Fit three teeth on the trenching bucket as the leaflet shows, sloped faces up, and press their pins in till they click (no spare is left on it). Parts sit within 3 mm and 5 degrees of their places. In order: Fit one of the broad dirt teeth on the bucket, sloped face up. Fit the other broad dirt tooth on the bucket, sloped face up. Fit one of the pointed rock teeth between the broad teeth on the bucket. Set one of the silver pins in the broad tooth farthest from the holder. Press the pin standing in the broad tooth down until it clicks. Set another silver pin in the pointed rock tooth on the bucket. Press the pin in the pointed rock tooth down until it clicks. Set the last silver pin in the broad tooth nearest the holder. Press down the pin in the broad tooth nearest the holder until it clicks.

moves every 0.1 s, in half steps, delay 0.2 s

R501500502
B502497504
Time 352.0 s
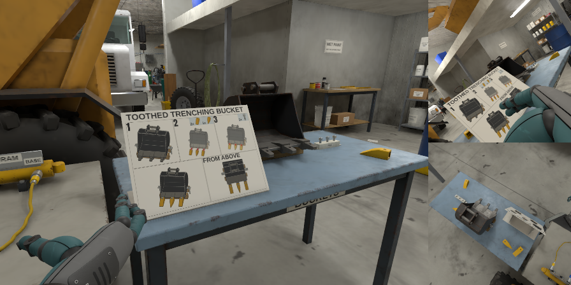C516 R463544308434512574574493567081t513490603i518589604m503590605e402517246

B506489514
B511478528
B517468542
B523459554
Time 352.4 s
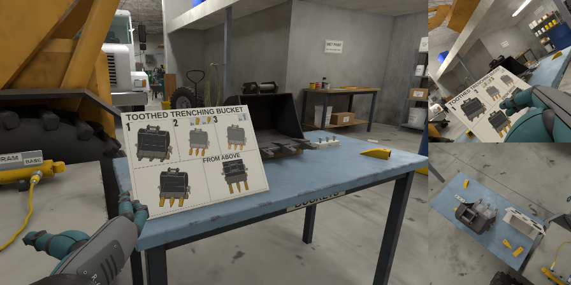C516 R465543312431512571571493570081t513490603i518589604m503590605e407517248

B527452563
B530448570
B532445574
B532444575
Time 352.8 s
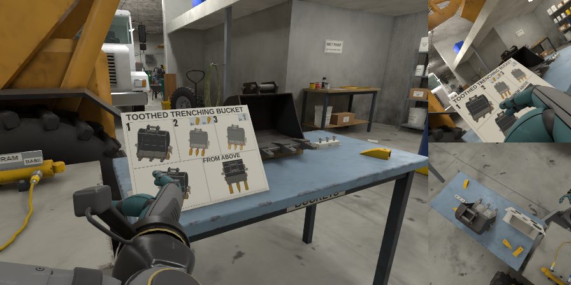C516 R473544332419512558557493582081t513490603i518589604m503590605e426517258

B531446572
B529450567
B525456559
B520463549
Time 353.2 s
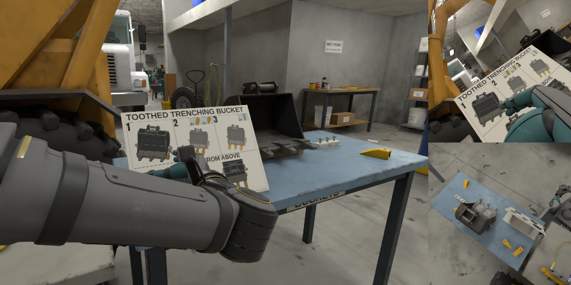C516 R477544357409512539539493592081t513490603i518589604m503590605e447517275

B515473536
B509484522
hold
hold
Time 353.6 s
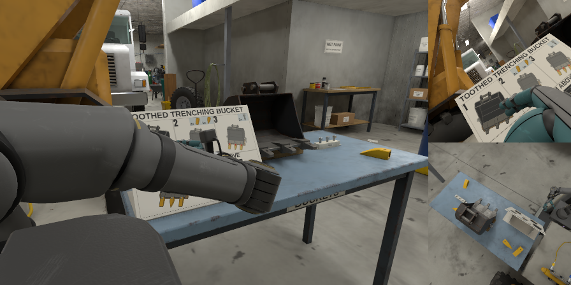C516 R477544371405512529528493596081t513490603i518589604m503590605e456517286

hold
hold
hold
R501496502
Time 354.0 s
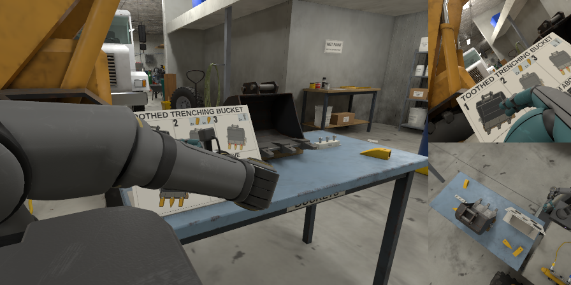C516 R476544370405512529528493596081t513490603i518589604m503590605e456517286

R501484502e500484500
R499468502e500468500
R499454502e500454500
R499444502e499452496
R501442502e499452496
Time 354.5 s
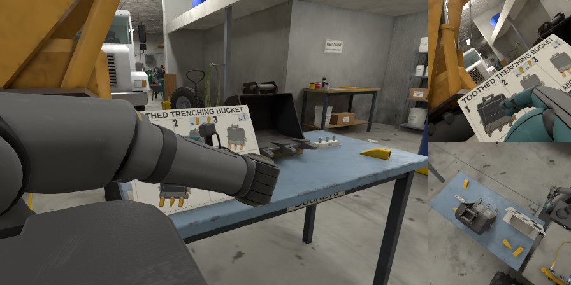C516 R476540370405512529528493596081t513490603i518589604m503590605e456512285

R501446502e499452496
R501450502e499452498
R499452502e500452500
R499452502e500452500
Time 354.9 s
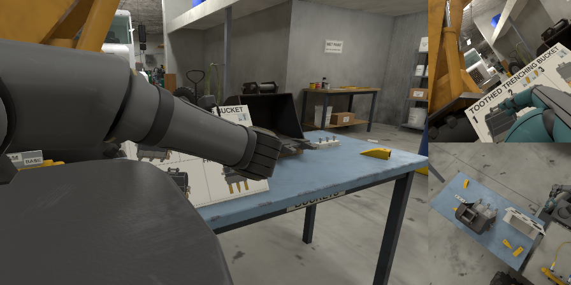C516 R476530370405512529528493596081t513490603i518589604m503590605e456504285

R499454502e500452500
R501452502e500452500
R500452500e500452500
R501452502e500452500
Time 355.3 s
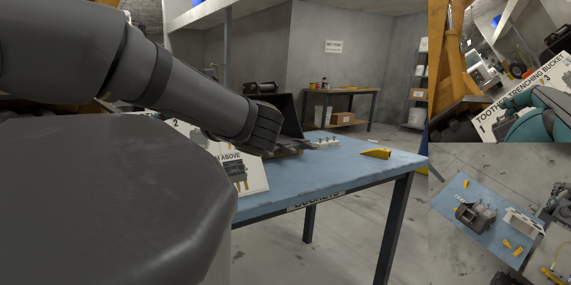C516 R476521370405512529528493596081t513490603i518589604m503590605e456495285

R499454502e500452500
R499460502e501450504
R499474502e500458506
hold
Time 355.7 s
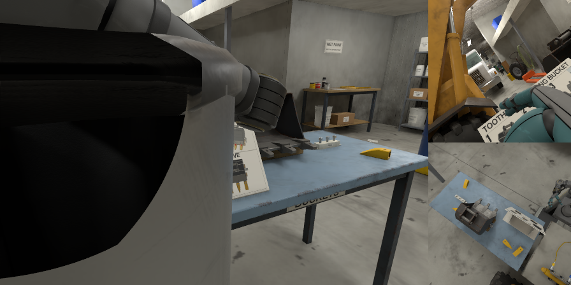C516 R476512370405512529528493596081t513490603i518589604m503590605e456486285

hold
hold
hold
hold
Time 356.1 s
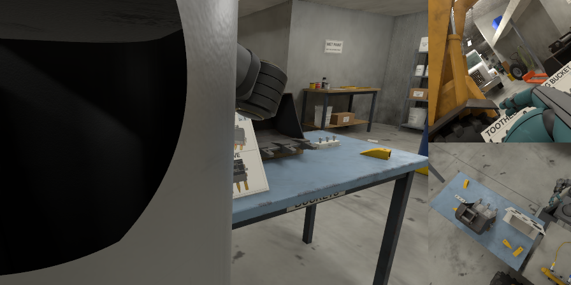C516 R476510370405512529528493596081t513490603i518589604m503590605e456483286

R479506543499506496500t500505501i500495501m500495500
R456514582500512492500
R439520612499516488500t500504501i500495501m500495500
R435522617499518488500t500505500i500496500m500495500
R435522617499518488500t500505501i500497501m500499500
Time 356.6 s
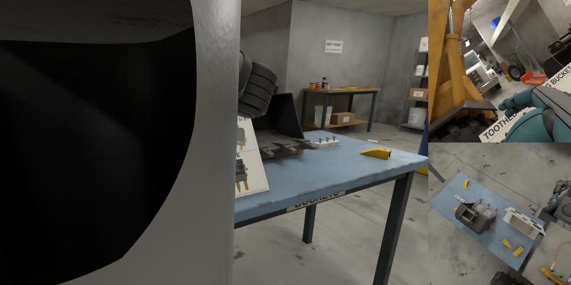C516 R472511379407515532532492595078t513494604i518584605m503585605e456483287

R434522615497518488500t500517502i500490502m500495501
R437520612496520486500t500503500i500498500m500499500
R438516608494522487500t500514501i500491501m500494500
R444508592494524485500t500493498i500505498m500500499
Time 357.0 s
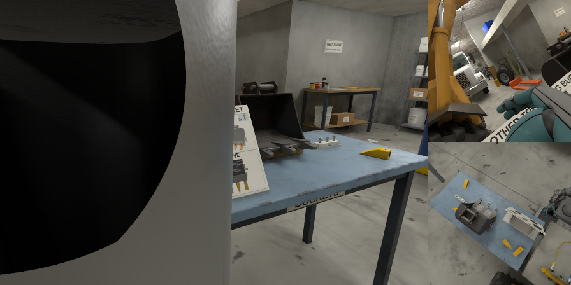C516 R459516403413523543542490590061t513505606i518577607m503581606e456482295

R450500574493526483500t500493499i500504499
R456490558492528479500m500502500
R457484549492530479500
R459482546490530478500
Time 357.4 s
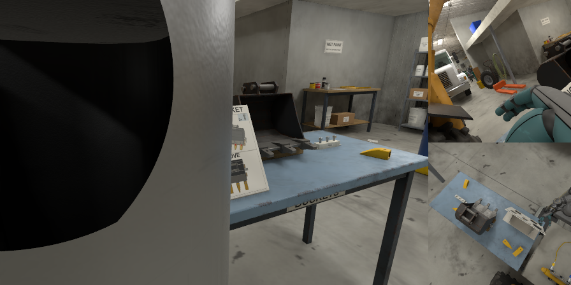C516 R451517416421532552552489585066t513501605i518579606m503580605e455481298

R460482544488530478500
R460482544488530480500
R461480546488532480500
R461480546487532483500
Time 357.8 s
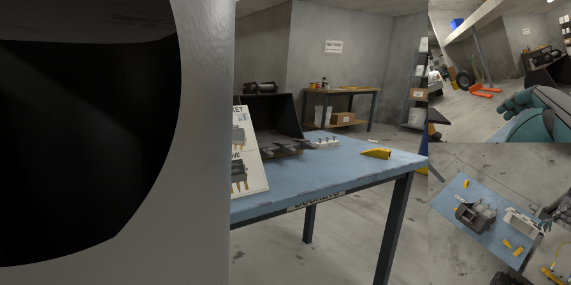C516 R444515425437546563565487575070t513498605i518580606m503581605e454481300

R459484546483530484500
R455502548484530488500
R450526551490532492500
R444554555498534499500e438520577
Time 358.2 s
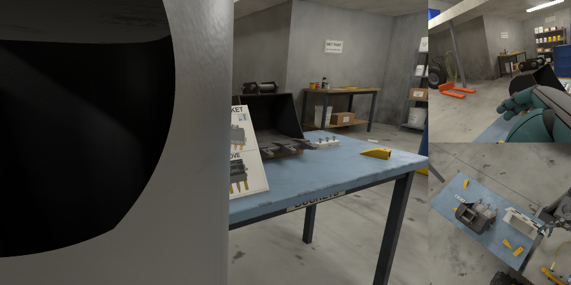C516 R437512433455557569577485562070t513498605i518580606m503581605e449482308

R440576560505536503500
R434592562507536504500
R440600562509536504500
R456604558506530507500
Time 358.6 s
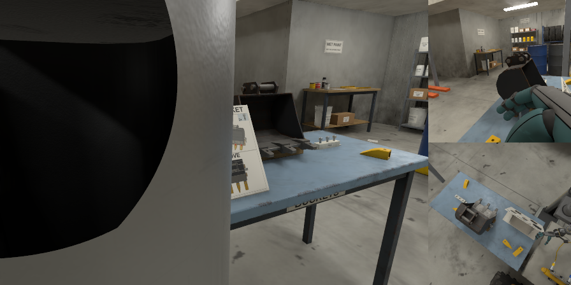C516 R427523443471559575588486545070t513498605i518580606m503581605e437487323

R477608552504522507500
R508612545501514510500
R530616542497506513500
R542616540497502513500
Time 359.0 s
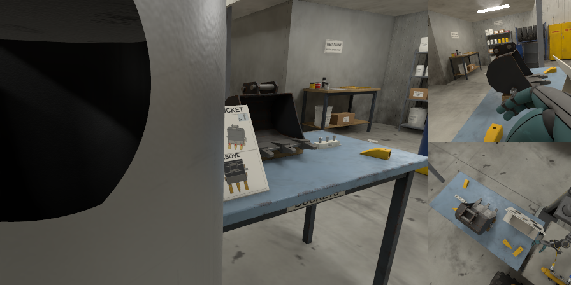C516 R420542454483556581595488528070t513498605i518580606m503581605e425499337

R546616539495500514500
R535608538497500511500
R526592534498500509500
R513560524
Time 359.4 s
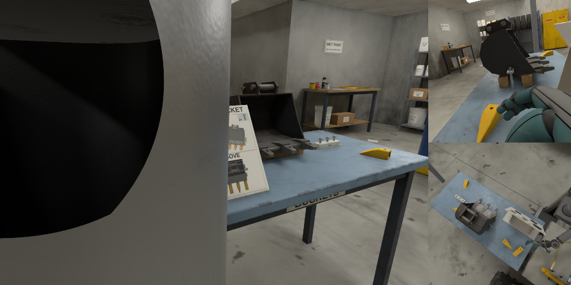C516 R427563461480556580596497526070t513498605i518580606m503581605e424508347

hold
hold
hold
hold
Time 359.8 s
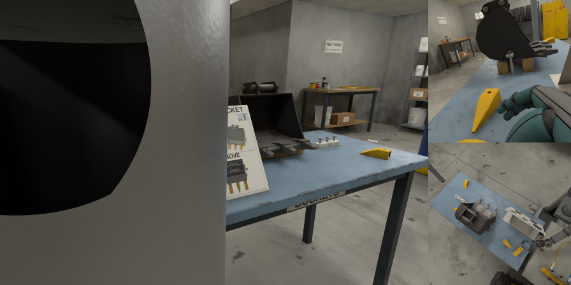C516 R429574465478556580596499526070t513498605i518580606m503581605e424514351

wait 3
R500498500
hold
hold
R499516519499498502500t500504500i500496500m500495500
R497532536
R496546547t500504500i500496500m500495500
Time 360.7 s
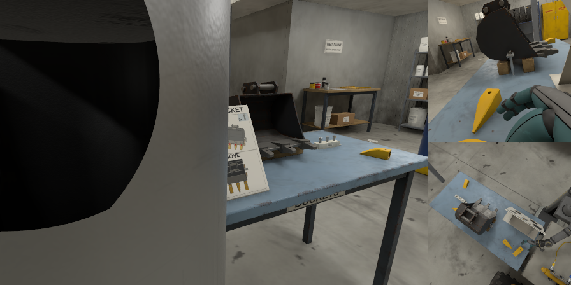C516 R429574466478556580596500527069t513499605i518580606m503580605e424514351

R496548547t500504500i500496500m500495500
R495546543t500504500i500496500m500495500
R496544540t500504500i500496500m500495500
R495542536t500504500i500496500m500495500
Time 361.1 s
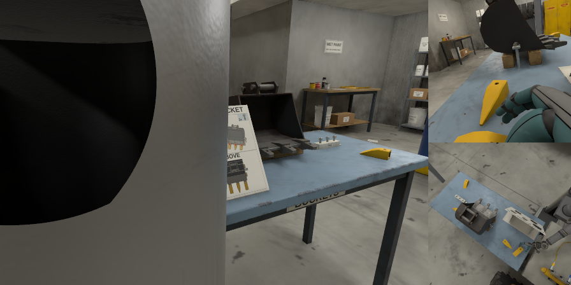C516 R428583474477556579596500527057t513504605i518574606m504573605e427526358

R494540533t500504500i500496500m500495500
R496528522t500504500i500496500m500495500
Rt500504500i500495500m500499500
Rt500504500i500495500m500501500
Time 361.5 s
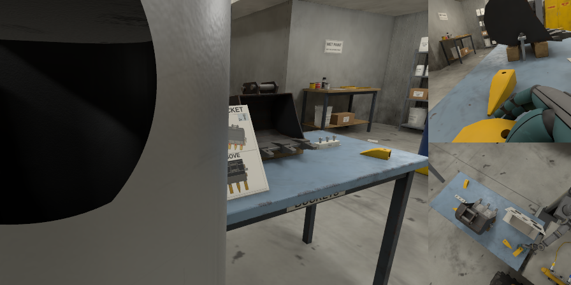C516 R427590480477556579596501527048t513508605i518570606m504568605e430540362

Rt500504500i500498500
Rt500504500i500501500
R500498500t500504500i500501500
Rt500500499i500499500m500499500
Rt501513498i500489499m500495499
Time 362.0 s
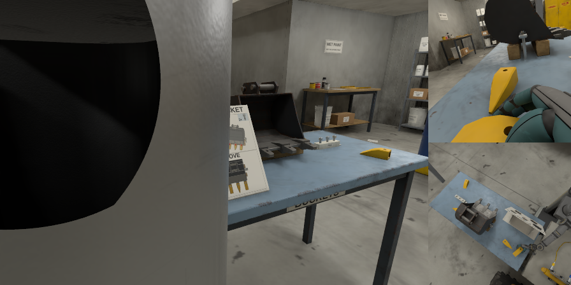C516 R427590481477556580596501527043t513513604i518569606m504569605e430541362

Rt502527493i500480496m500490498
Rt503536487i499474493m500487496
Rm500488497
Rt503536487i499474493m500486497
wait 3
R503470489
R502442477500498500500
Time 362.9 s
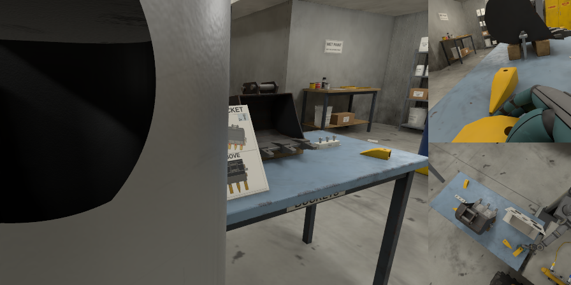C516 R427590481477556580596500527039t513515604i517566605m503566605e430541362

R495422458502492499500e473388462
R486422440501484498500t507537486m501486496e463384448
R477434423501478496500
R470444411501474496500
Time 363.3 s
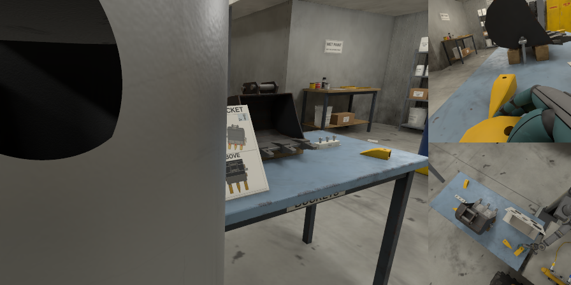C516 R425580474474556578595500532039t509515604i517566605m503567605e426524357

R464452406501472496500
R464456404501470496500e474422420
R464458404501470496500t509537486e508420429
R462460405501470496500
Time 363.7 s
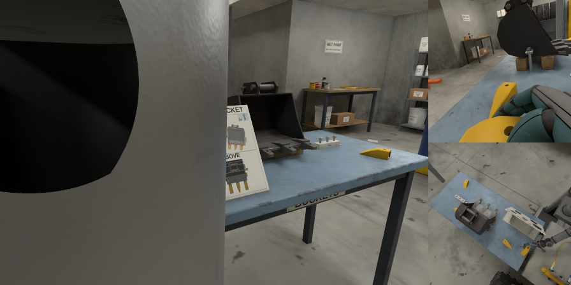C516 R420572460464557574589497546039t509515604i517566605m503567605e418508342

R460458405501468496500
R458456408503466497500
R463452411503466497500
R471450415504464499500
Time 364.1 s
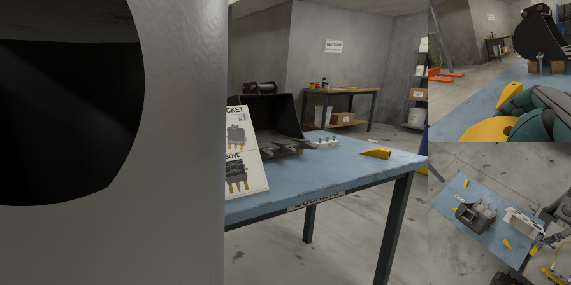C516 R411565440450558565577494564039t512515605i517566605m503566605e426494331

R481448422504460501500
R489446428505456503500
R496444433503454503500
R499442434503454503500
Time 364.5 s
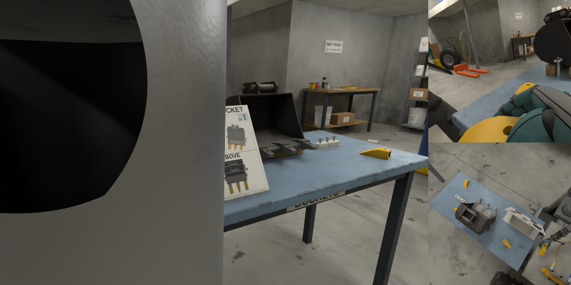C516 R407559427438557554562493578039t512515605i517566605m503566605e439485321

R501442435503454503500
R499442436503454503500
R499444434502454506500
R497446435502454506500
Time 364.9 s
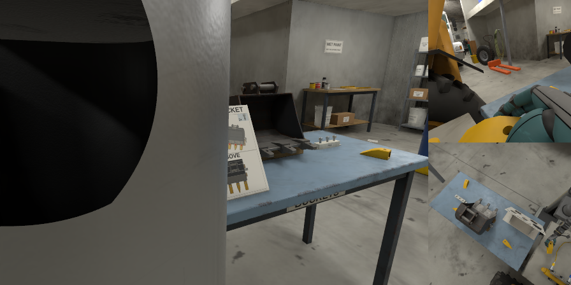C516 R406549414424555536538492592039t512515605i517566605m503566605e448482310

R499446434501454504500
R499446436501454504500
R499446436499454504500
R497446437499454504500
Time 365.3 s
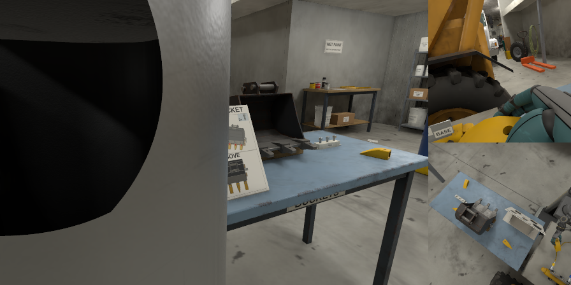C516 R406540402416553514511492599039t512515605i517566605m503566605e452481301

R497446435499454504500
R498448438499456504500
R501462458499468502500
hold
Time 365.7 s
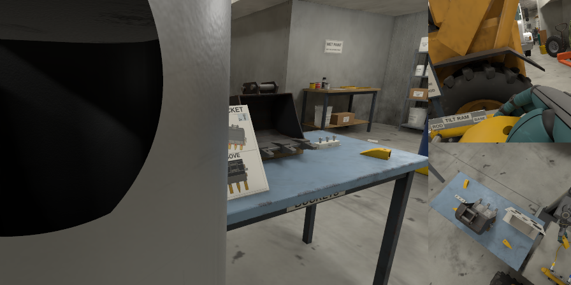C516 R405531387415551487481493598039t512515605i517566605m503566605e454481296

R501490498
hold
hold
hold
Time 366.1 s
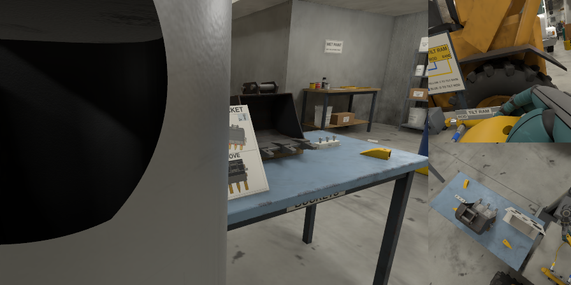C516 R405529384416551481474493596039t512515605i517566605m503566605e455481296

B500497500
B499492501
B499487501
B498482500
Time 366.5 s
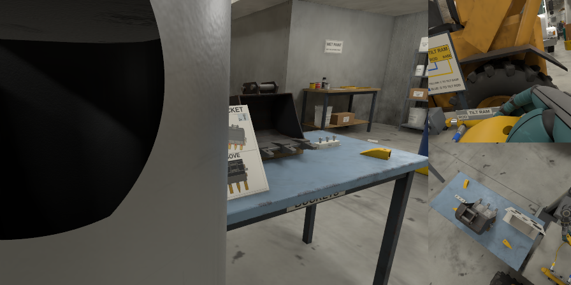C516 R405528385416551480473493596039t512515605i517566605m503566605e456481296

B498476500
B497471500
B496466500
B496461500
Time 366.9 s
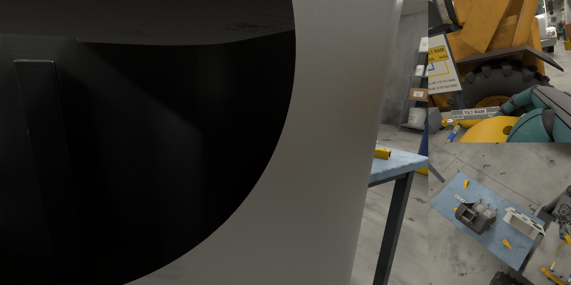C516 R413528388416551480473493596039t512515605i517566605m503566605e465481300

B496456500
B495452500
B495448500
B494444500
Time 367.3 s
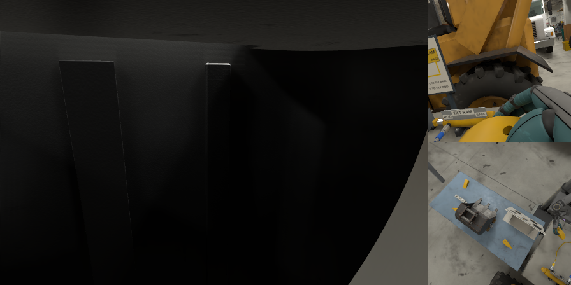C516 R432528395416551480473493596039t512515605i517566605m503566605e482481306

B494441501
B494437501
B494434500
B493432500
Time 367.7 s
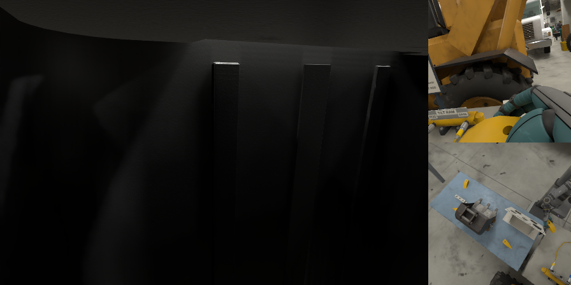C516 R453528402416551480473493596039t512515605i517566605m503566605e506481315

B493430500
B493428500
B493427501
B492426501
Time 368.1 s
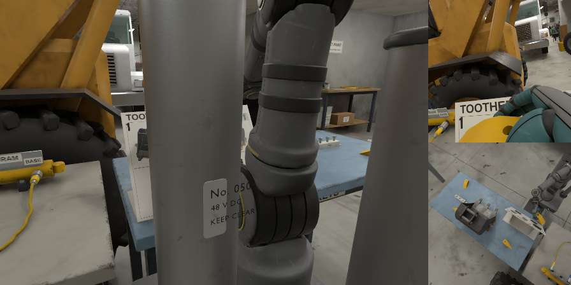C516 R484528414416551480473493596039t512515605i517566605m503566605e534481326

B492425500
B492424500
B493425501
B493426501
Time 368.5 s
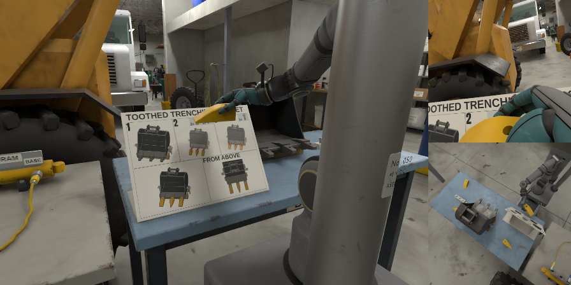C516 R514528425416551480473493596039t512515605i517566605m503566605e564481337

B493427500
B492428500
B493430500
B493432500
